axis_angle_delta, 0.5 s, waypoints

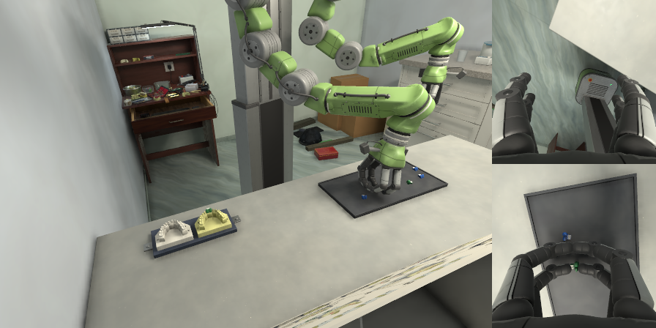R 509 -111 23, -11 -25 -96, -92 39 0, 0, tips 18 -8 130, 18 5 131, -18 13 131, -18 -12 130. L 399 381 122, 0 0 -100, 23 -97 0, 126, tips 18 74 147, 18 -74 147, -18 -74 147, -18 74 147. Base. Camera 843 -742 504, -73 47 -50, 57 81 -7

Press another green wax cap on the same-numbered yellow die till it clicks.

right position: -0.5 -0.9 3.5; rotation: -0.01 0.00 -1.00 6.4; thumb: 0.0 0.2 -0.1; index: 0.0 -0.3 -0.2; middle: 0.0 -0.4 -0.2; ring: 0.0 0.3 -0.1
left position: 0.0 0.0 0.0
base: 0.0 0.0 0.0
